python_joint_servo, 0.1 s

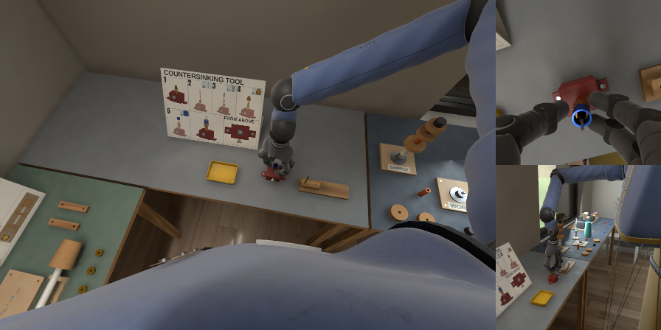R joints 84 33 -122 120 -61 -22 -63, 532 -144 88, 0 0 -100, -57 -82 0, 22, tips 0 -23 177, 15 22 178, -15 21 178. Torso joints 920. Camera 121 -11 915, 46 -3 -89, -7 -100 0
arm.servo_j([1.460, 0.582, -2.132, 2.087, -1.058, -0.382, -1.097])
arm.gripper.move(0.022)
arm.move_thumb(0.000, -0.023, 0.177)
arm.move_index(0.015, 0.022, 0.178)
arm.move_middle(-0.015, 0.021, 0.178)
torso.move(0.920)

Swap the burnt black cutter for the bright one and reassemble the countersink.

arm.servo_j([1.428, 0.601, -2.086, 2.082, -1.090, -0.390, -0.668])
